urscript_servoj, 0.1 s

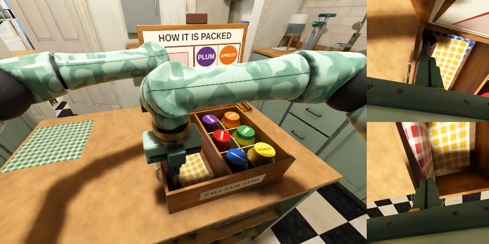R joints 119 10 -93 107 137 -103 112, 399 23 131, 0 0 -100, 27 -96 0, 2. L joints 117 16 -100 75 138 -107 108, 579 76 129, 1 1 -100, 28 -96 0, 2. Torso joints 230. Base. Head 0 38. Camera 201 1 436, 79 0 -62, 0 -100 0
servoj([2.0849, 0.1734, -1.6214, 1.8670, 2.3985, -1.7944, 1.9572]) # right
rq_move(251) # right
servoj([2.0461, 0.2866, -1.7369, 1.3162, 2.4126, -1.8727, 1.8841]) # left
rq_move(251) # left
set_torso([0.230])
set_base([0.000, 0.000, 0.0000])
set_head([0.0014, 0.6646])

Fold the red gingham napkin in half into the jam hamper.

servoj([2.0624, 0.2084, -1.6165, 1.8889, 2.3858, -1.8086, 1.9541]) # right
rq_move(255) # right
servoj([2.0325, 0.2493, -1.7364, 1.2747, 2.4059, -1.8683, 1.8779]) # left
rq_move(255) # left
set_torso([0.232])
set_head([0.0040, 0.6635])
